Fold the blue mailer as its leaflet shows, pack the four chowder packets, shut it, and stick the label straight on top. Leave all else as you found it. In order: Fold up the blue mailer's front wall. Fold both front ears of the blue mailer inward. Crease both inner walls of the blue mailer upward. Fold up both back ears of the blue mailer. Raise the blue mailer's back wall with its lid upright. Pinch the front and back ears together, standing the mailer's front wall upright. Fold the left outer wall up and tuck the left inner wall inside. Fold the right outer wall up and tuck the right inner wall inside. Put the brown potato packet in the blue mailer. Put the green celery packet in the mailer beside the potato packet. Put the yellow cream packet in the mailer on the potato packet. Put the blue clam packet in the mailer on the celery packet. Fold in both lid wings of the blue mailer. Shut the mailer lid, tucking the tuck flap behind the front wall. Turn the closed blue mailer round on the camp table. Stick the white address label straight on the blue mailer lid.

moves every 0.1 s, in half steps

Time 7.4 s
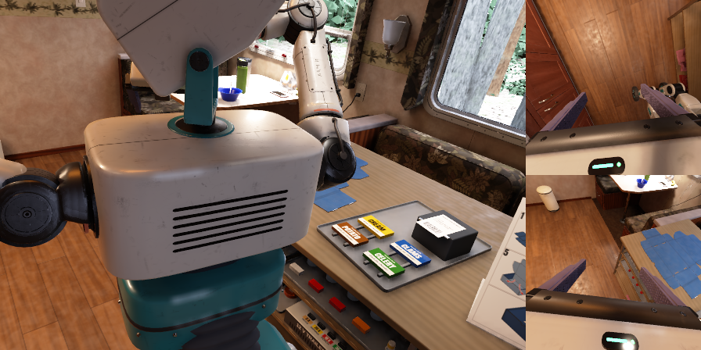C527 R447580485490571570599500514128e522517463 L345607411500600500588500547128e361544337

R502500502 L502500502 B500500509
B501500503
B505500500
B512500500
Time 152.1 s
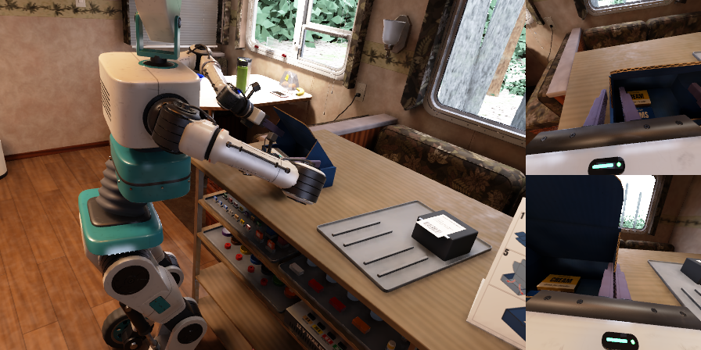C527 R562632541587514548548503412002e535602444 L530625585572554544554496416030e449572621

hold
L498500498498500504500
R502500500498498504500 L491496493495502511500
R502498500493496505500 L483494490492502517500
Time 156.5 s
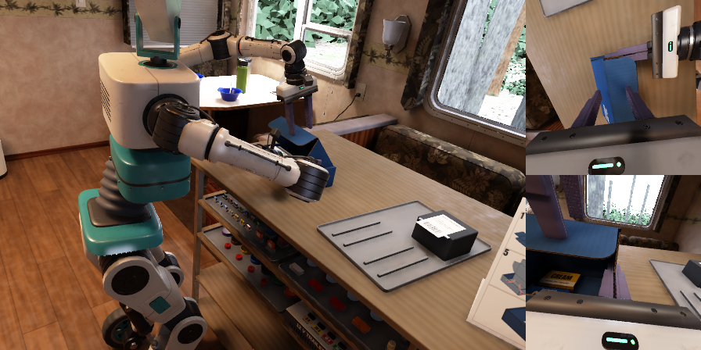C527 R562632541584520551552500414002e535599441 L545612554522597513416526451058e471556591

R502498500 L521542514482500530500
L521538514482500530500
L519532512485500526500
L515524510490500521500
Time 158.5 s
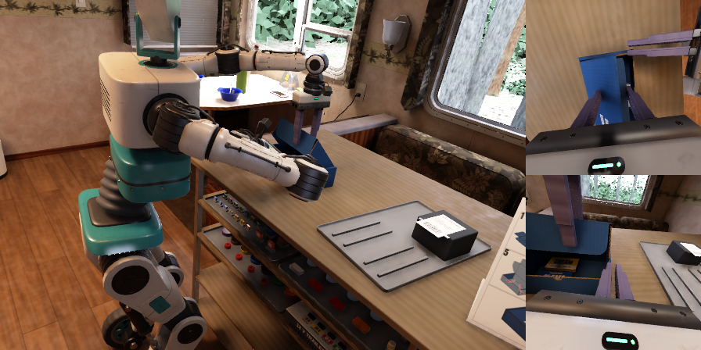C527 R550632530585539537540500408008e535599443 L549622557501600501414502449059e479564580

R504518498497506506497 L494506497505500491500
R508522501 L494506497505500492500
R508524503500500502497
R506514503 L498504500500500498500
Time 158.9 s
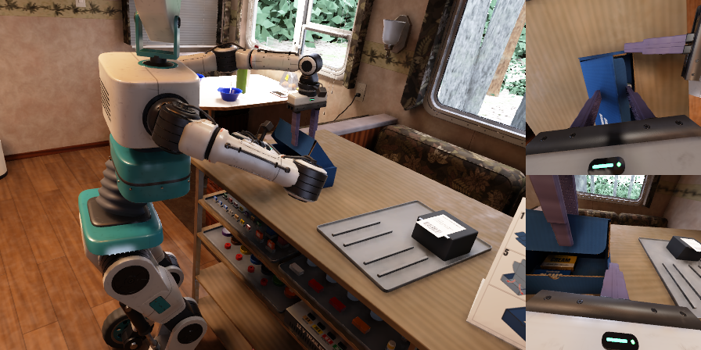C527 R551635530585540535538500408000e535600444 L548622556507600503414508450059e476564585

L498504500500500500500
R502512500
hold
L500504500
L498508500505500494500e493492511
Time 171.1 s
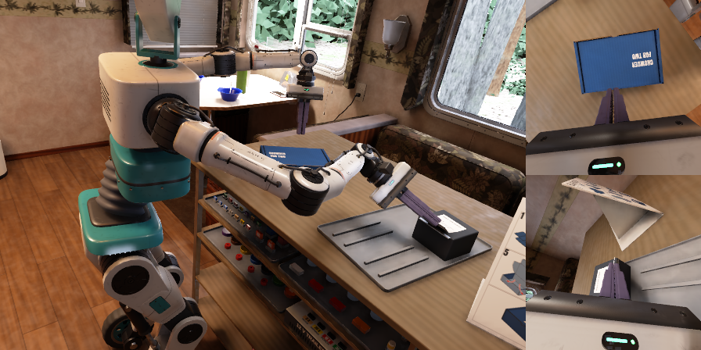C527 R631631460580545461443577471000e533598426 L549624585503597476401500488004e473569593

hold
R500500500
hold
hold
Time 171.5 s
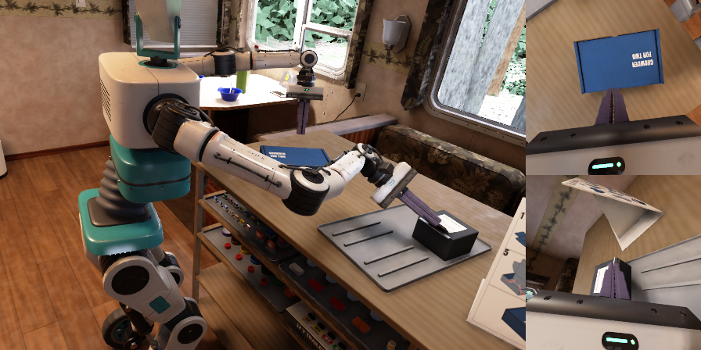C527 R631631461580545461443577471000e533598426 L550624585503597476401500488004e473569593

R496478498e503484494
R492454495
R496432498
R499424506
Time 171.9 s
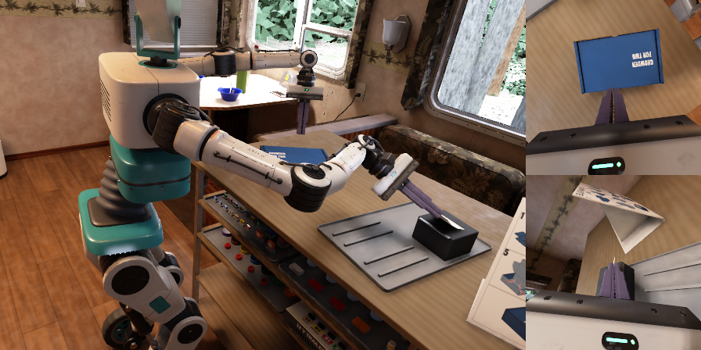C527 R630623460580545461443577471000e533594425 L549624585503597476401500488004e473569593

R488432531500492500500
R471448557502482498500e501478492
R451474575504474498500
R438496584504472498500
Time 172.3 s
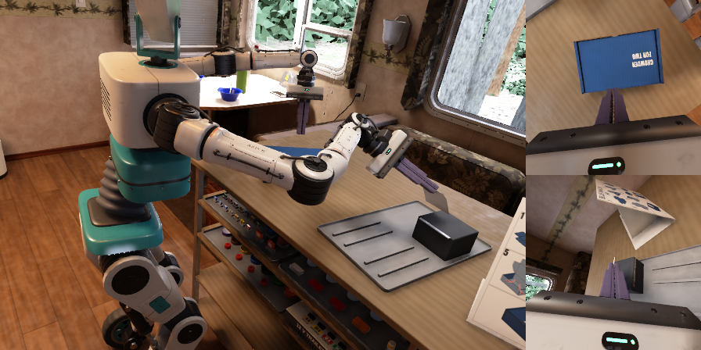C527 R624611471585545472447578466000e533590424 L550624585503597476401500488004e474569593

R434508589504470498500
R434506589504468496500e495508489
R432506589504468496500e498504498
R430506589504470498500e500510504
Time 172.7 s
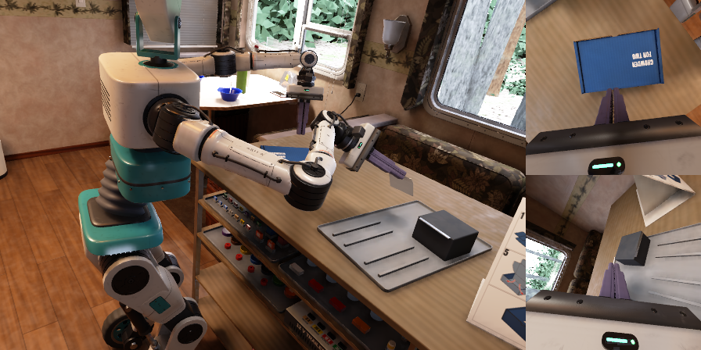C527 R609612491590544494458580457000e532592422 L550624585503597476401500488004e474569593

R429508591504468498500e501510510 L500500500
R431506591504468498500e502510514
R430506589504468498500e502512516
R430506589504468498500e504508519
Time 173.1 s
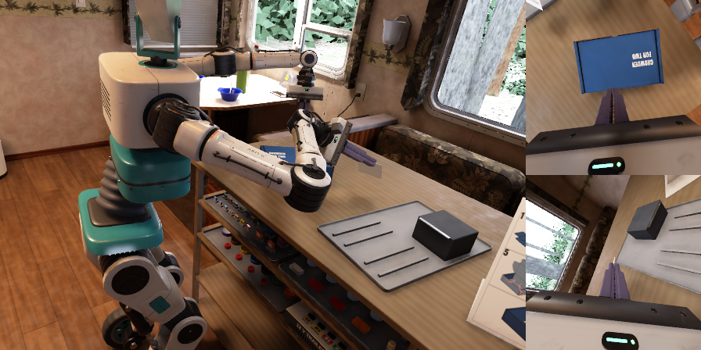C527 R594614511589542517471582451000e533594425 L550624585503597476401500488004e473569593

R430506589504468498500
R428504588504468498500
R425504590504468498500e505514531
R425504590504470498500e506510533
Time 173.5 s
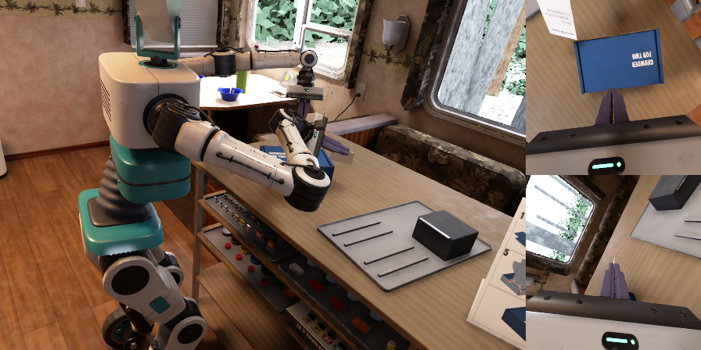C527 R578615531583540539484584448000e534597431 L549624585503597476401500488004e473569593

R428504588504470496500e506508535
R426506586504468496500
R428504584504468498500
R433504579504470498500e500512534
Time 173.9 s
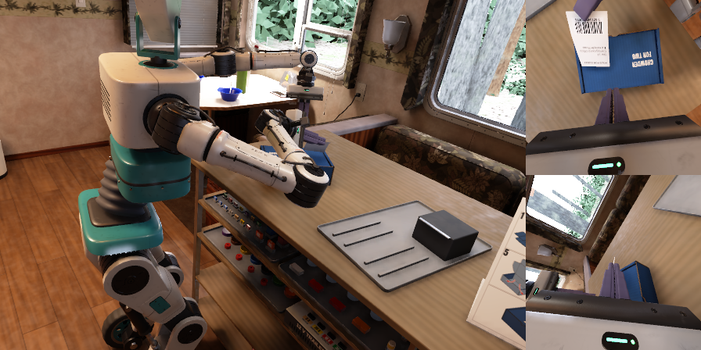C527 R561616550572537559498586448000e535600439 L549625585503597476401500488004e473569593

R447504560504478498500e501506528
R463502540502486500500
R481500522502492500500
hold
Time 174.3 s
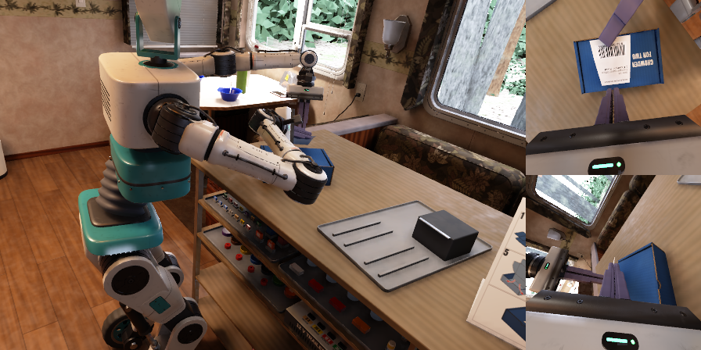C527 R553616560565535568505587450000e535602444 L549625585503597476401500488004e473569593

hold
hold
hold
R502516496
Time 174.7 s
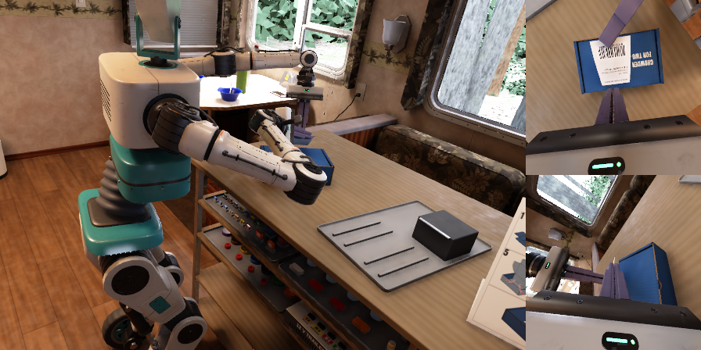C527 R553616560565535568505587451000e535602444 L550624585503597476401500488004e473569593

R505532492 L500502498500500500526
R505536489 L500510486
R504534484 L499520470500502500500
R502534484e495508477 L499530456
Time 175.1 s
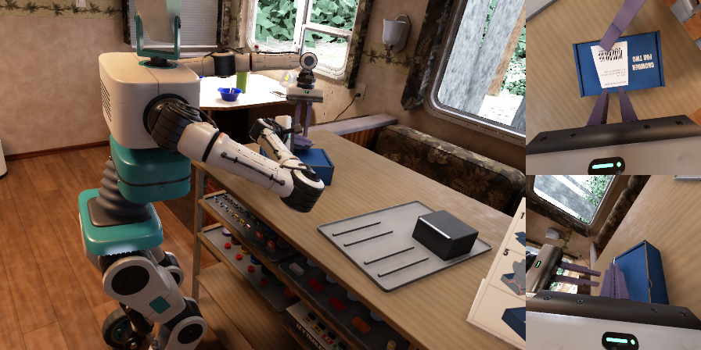C527 R554623558565535568505587450000e533606440 L549627581503597476401500489030e473570594

R502532484 L498538449500502500500
R502532486 L498540462
R501528488 L500540478
R501516494 L501532490
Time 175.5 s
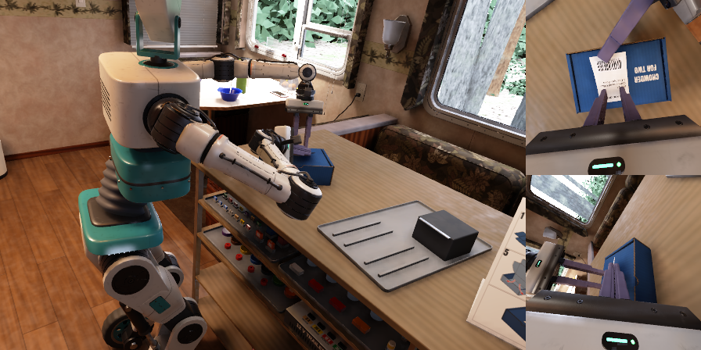C527 R554630554565535568505587451000e531608436 L549635573503597476401500490030e473575596

L500522496
R500500500 L500512502
hold
hold
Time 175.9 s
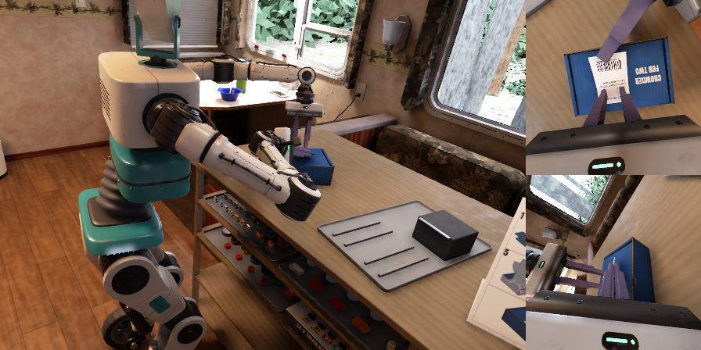C527 R554631554565535568505587451000e531608436 L549637572503597476401500490030e473576596

R500502500498498500513
hold
R500500500500500500500
hold
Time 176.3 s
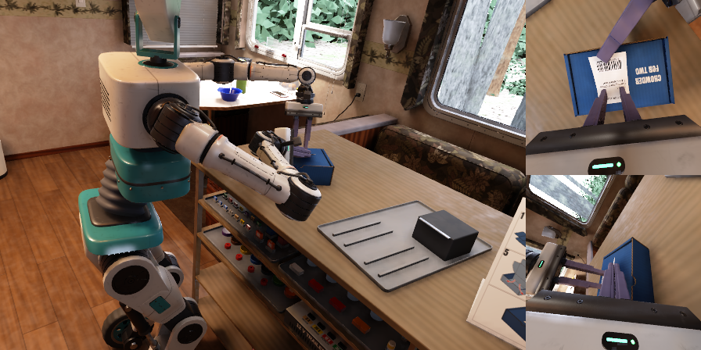C527 R554631554564535568505586450010e531608436 L549637572503597476401500490030e473576596

hold
hold
R495496493
R482490480
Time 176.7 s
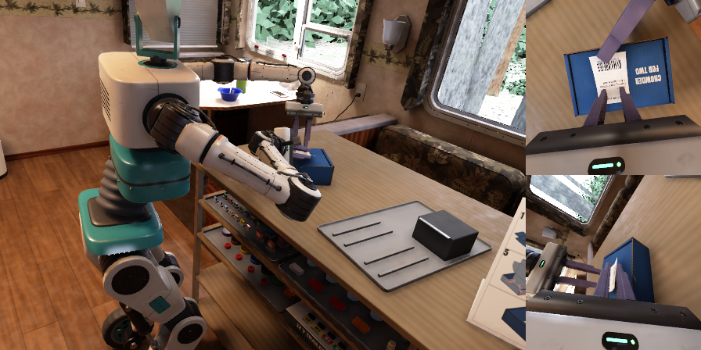C527 R553630553565535568505587450013e531608436 L549637572503597476401500490030e473576596

R472480459
R471468440e498476449
R478458429
R494456427
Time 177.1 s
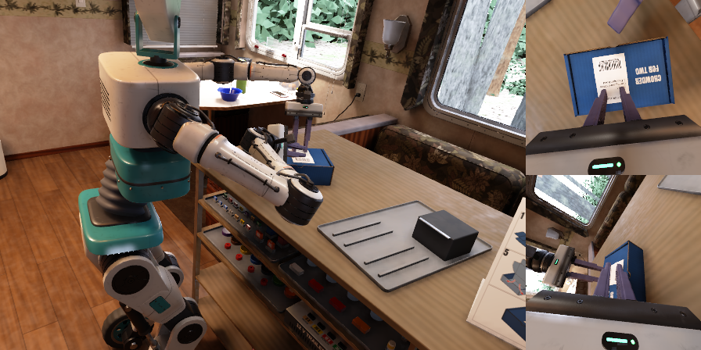C527 R547623541564535568505587450013e530604425 L549637572503597476401500490030e473576596

R503460438 L500502496
R505470454 L502486486e503484494
R503482472 L504480466
R501492488 L506492446
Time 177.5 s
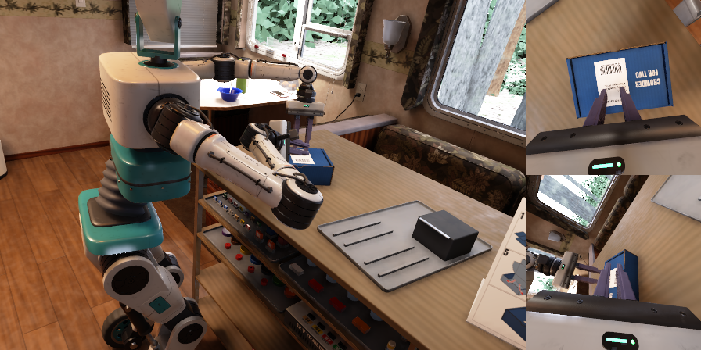C527 R548617531564535568505586450013e527598413 L550635569503597476401500490030e473574594

L506514450
L503526476
L500522496
L500514502
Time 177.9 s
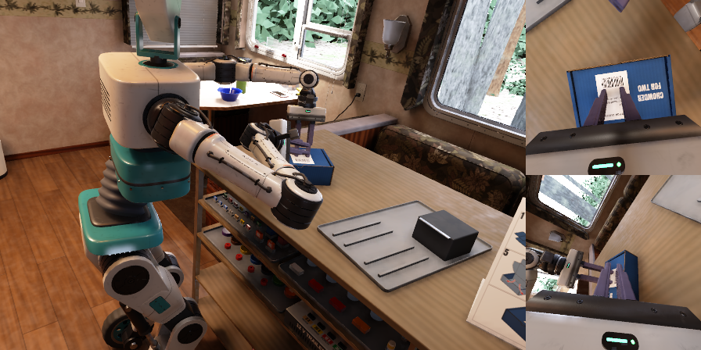C527 R548616530564535568506587450013e527598413 L550637562503597476401500490030e475575592

L500506500
L500488500
L502480484
L505480456
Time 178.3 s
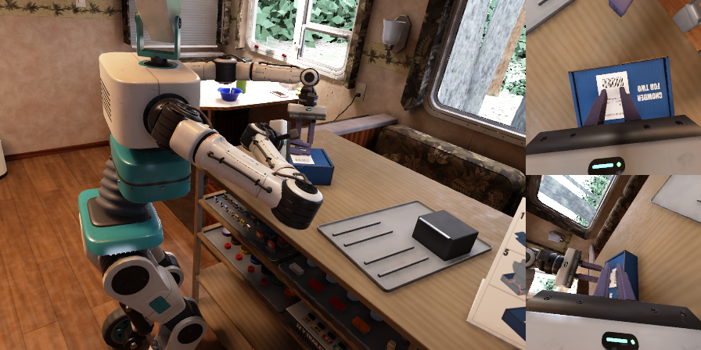C527 R548617530564535568505586450013e527598413 L551635561503597476401500490030e475574591

L504496446
L504514460
L502524480
L501524494
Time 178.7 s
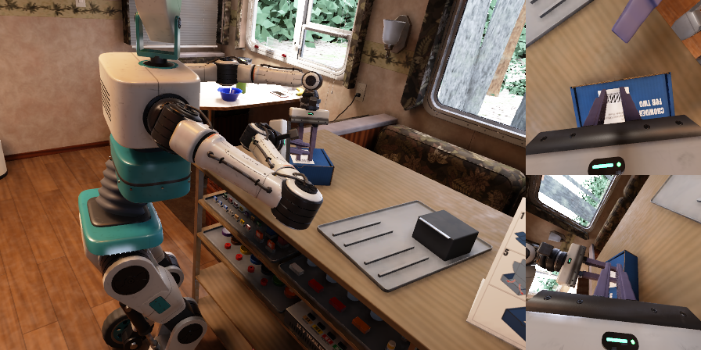C527 R548617530564535568505587450013e527598413 L551637552502597476401500490030e477576588

L500518498
L500514500
hold
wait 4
R504500500
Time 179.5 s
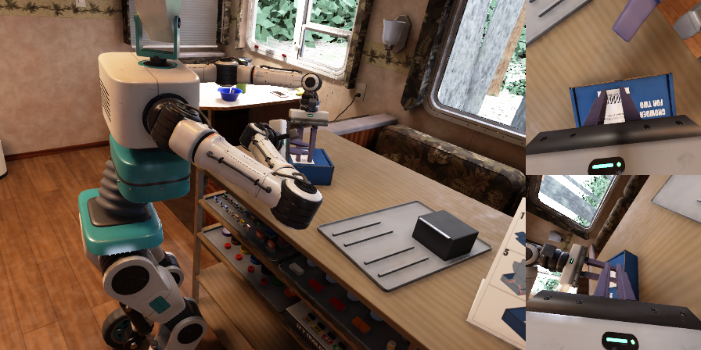C527 R548617530564535568505587450013e527598413 L551637552503597476401500490030e477576588

hold
hold
hold
R502502500500500500540 L500494500e500490500
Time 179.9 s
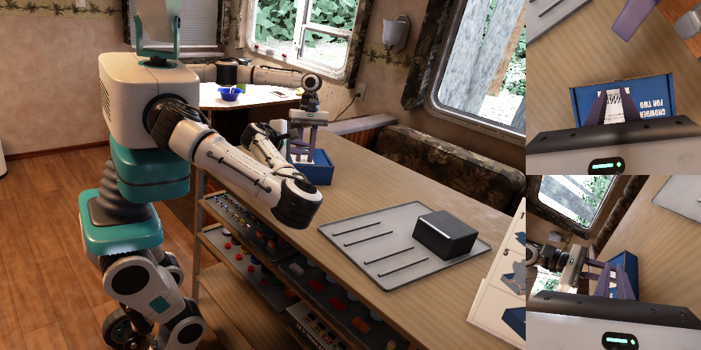C527 R548616530565535568505587450013e527598413 L551637552503597476401500490030e477576588

R502502500500500500540 L498472502e496478504
R500500500500500502540 L491444507e490468513
R498498500500500500540 L478428516500500500540
R500500500500500500540 L460434530498500500540
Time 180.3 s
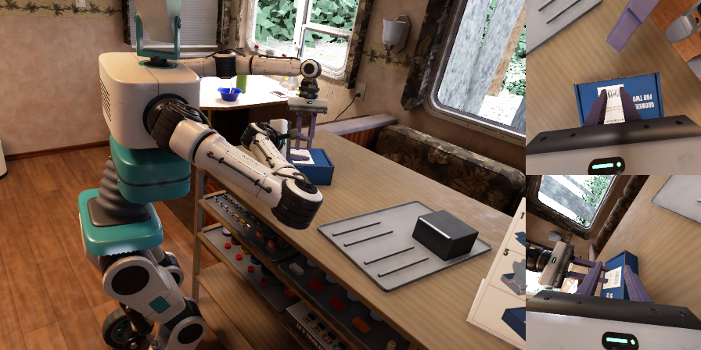C527 R548617530564535568505587450056e527598413 L548625555503597476400500490030e475570590

R500502500500500500529 L445448540498500500540
L441456546500500502540
L445462540500500502540
L458470530500500502531e468482537
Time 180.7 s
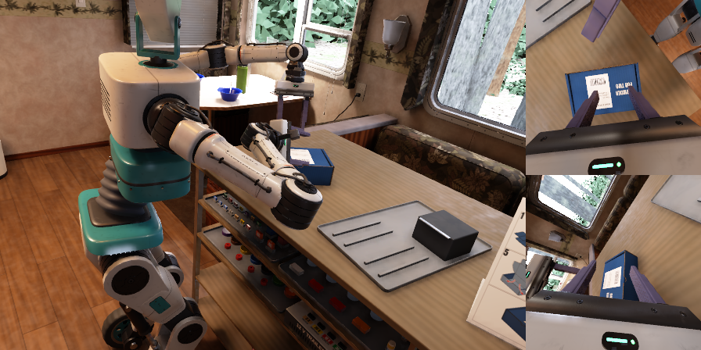C527 R548617530564535568505587450080e527598413 L536616564503597476401501490076e466566604

L472480519
L487492509
hold
L500500500
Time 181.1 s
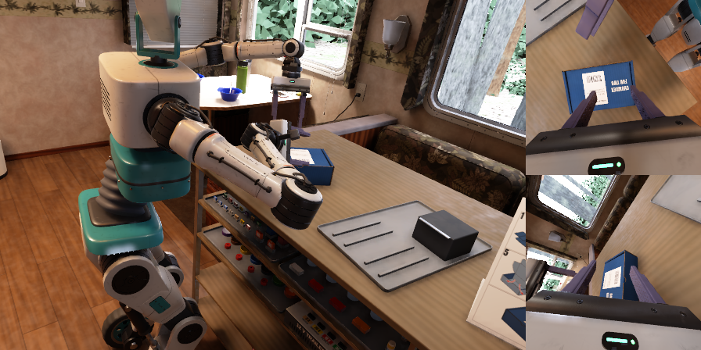C527 R548617530564535568505587450080e527598413 L533614565502597476401500490080e463564607

hold
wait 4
R498500500
hold
hold
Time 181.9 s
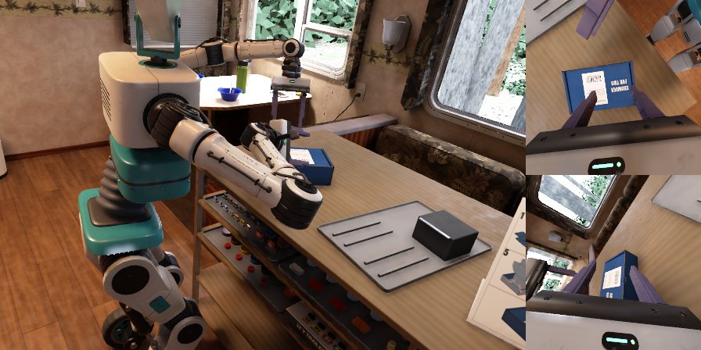C527 R548617530564535568505587450080e527598413 L533614565502597476401500490080e463564607

hold
hold
hold
hold
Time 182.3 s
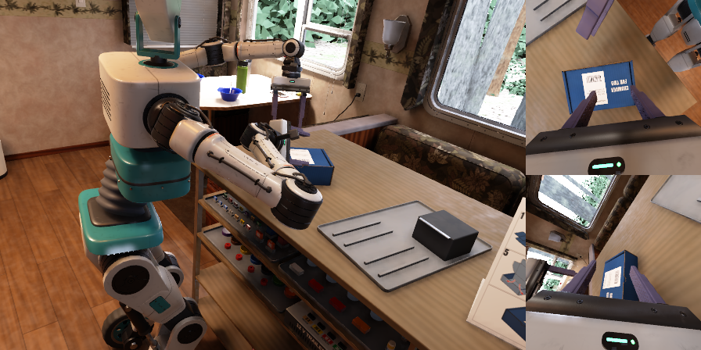C527 R548617530564535568505587450080e527598413 L533614565502597476401500490080e463564607

hold
hold
hold
hold
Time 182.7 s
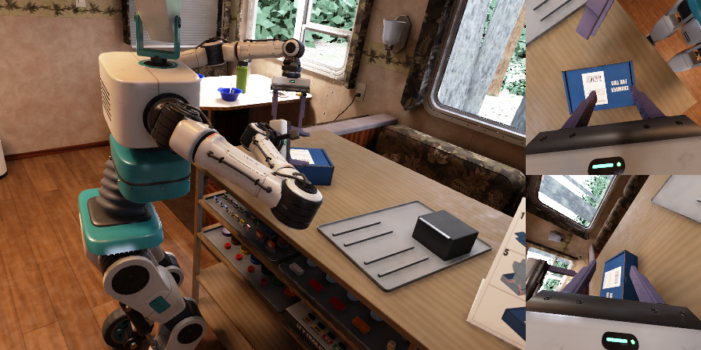C527 R548617530564535568505587450080e527598413 L533614565502597476401500490080e463564607

done
